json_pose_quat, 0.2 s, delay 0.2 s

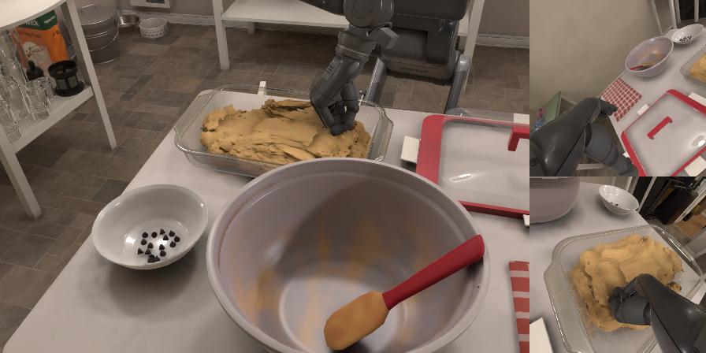R 535 20 15, 1 31 -95, 65 -72 -23, 0, tips 35 68 96, 21 42 63, 5 41 64, -10 38 59, -22 37 55. L 456 400 319, 0 0 -100, -100 0 0, 96, tips 15 12 123, 21 -106 124, 4 -106 125, -13 -107 122, -28 -104 102. Base. Camera 1280 258 558, -68 -37 -64, -44 90 -6
{"right": {"position": [0.535, 0.020, 0.015], "rotation": [0.148, -0.926, -0.341, -0.060], "gripper": 0.000, "thumb": [0.035, 0.068, 0.096], "index": [0.021, 0.042, 0.063], "middle": [0.005, 0.041, 0.064], "ring": [-0.010, 0.038, 0.059], "little": [-0.022, 0.037, 0.055]}, "left": {"position": [0.456, 0.400, 0.319], "rotation": [0.000, 0.707, -0.707, 0.000], "gripper": 0.096, "thumb": [0.015, 0.012, 0.123], "index": [0.021, -0.106, 0.124], "middle": [0.004, -0.106, 0.125], "ring": [-0.013, -0.107, 0.122], "little": [-0.028, -0.104, 0.102]}, "base": [0.000, 0.000, 0.000]}

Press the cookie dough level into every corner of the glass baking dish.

{"right": {"position": [0.534, 0.031, 0.038], "rotation": [0.158, -0.926, -0.339, -0.050], "thumb": [0.033, 0.063, 0.106], "middle": [0.005, 0.040, 0.064], "ring": [-0.010, 0.037, 0.059], "little": [-0.022, 0.038, 0.055]}, "left": {"position": [0.460, 0.402, 0.318], "rotation": [0.001, 0.707, -0.707, 0.000]}, "base": [0.000, 0.000, 0.002]}
